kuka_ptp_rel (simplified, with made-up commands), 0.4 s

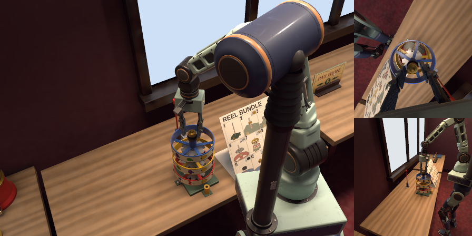R joints -23 15 22 118 -7 48 72, 325 275 276, 0 1 -100, 38 93 1, 45. Torso joints 428. Base. Camera -551 376 1166, 73 -4 -68, -13 -99 -7

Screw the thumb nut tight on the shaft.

PTP_REL {A1 6.74, A2 0.89, A3 7.62, A4 -0.04, A5 -2.60, A6 0.37, A7 -45.64}
